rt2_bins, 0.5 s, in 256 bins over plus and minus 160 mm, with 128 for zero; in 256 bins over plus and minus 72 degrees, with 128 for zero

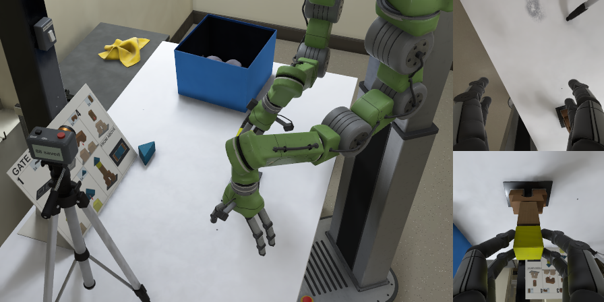R 347 -44 212, 37 -26 -89, 58 82 0, 38, tips 18 -27 146, 18 27 146, -18 27 146, -18 -27 146. L 479 313 250, 0 0 -100, 54 -84 0, 126, tips 18 74 147, 18 -74 147, -18 -74 147, -18 74 147. Base. Camera 786 1124 1297, -23 -70 -67, -95 30 1

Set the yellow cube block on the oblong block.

0 128 128 125 128 128 128 208 128 127 129 128 129 129 128 130 129 128 126 129 128 128 128 128 128 128 0 128 128 128 128 128 128 128 128 128 128 128 128 128 128 128
